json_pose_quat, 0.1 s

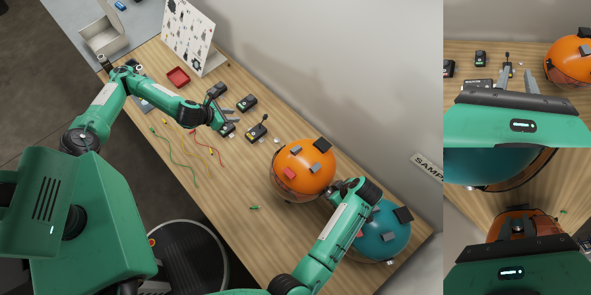R 754 -149 158, -9 34 -94, -97 -22 1, 25. L 575 249 300, 76 0 -65, 0 -100 0, 33. Base. Camera 367 -309 1205, 11 45 -89, 89 -44 -12
{"right": {"position": [0.754, -0.149, 0.158], "rotation": [0.108, -0.769, 0.614, 0.142], "gripper": 0.025}, "left": {"position": [0.575, 0.249, 0.300], "rotation": [0.001, 0.908, 0.001, 0.419], "gripper": 0.033}, "base": [0.000, 0.000, 0.000]}

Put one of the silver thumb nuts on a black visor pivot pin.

{"right": {"position": [0.755, -0.150, 0.159], "rotation": [0.107, -0.769, 0.614, 0.142], "gripper": 0.039}}
